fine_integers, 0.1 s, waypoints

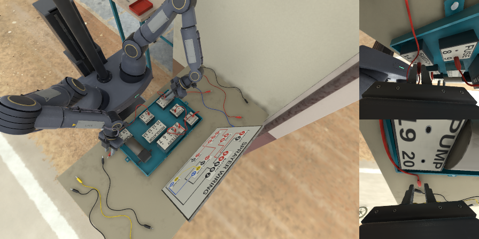R 336 -259 33, 9 -47 -88, 98 18 0, 26. L 334 158 67, -34 -60 -72, 87 -50 0, 10. Base. Camera 689 -186 946, -22 31 -93, 73 68 5
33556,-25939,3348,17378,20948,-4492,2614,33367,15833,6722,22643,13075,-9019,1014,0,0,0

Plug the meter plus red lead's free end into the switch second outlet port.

33680,-26209,2319,17087,21108,-4327,2614,33347,15825,5770,22734,13163,-8932,14,55,-14,0
